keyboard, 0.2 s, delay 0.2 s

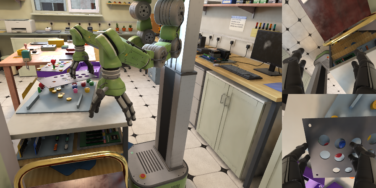R -360 397 1162, 1 100 0, -73 1 -69, 109, tips 18 -63 148, 18 62 148, -18 62 148, -18 -63 148. L -91 356 592, 0 100 0, -95 0 31, 126, tips 18 74 147, 18 -74 147, -18 -74 147, -18 74 147. Base. Camera 494, 1 41 91, 100 -3 0

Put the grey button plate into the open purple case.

R> a4 r7 w42 q6 x15
